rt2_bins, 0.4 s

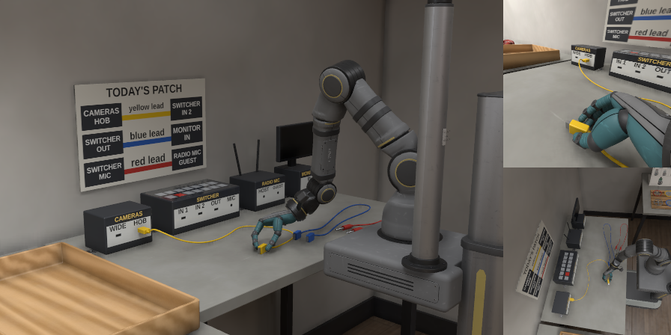R 396 143 16, -17 62 -77, 97 26 0, 16, tips 13 25 104, 20 54 105, 6 54 105. Base. Camera -601 1242 522, 67 -71 -20, -73 -69 0

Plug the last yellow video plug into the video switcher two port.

0 128 128 128 128 128 128 255 128 131 128 128 123 128 128 124 128 128 128 128
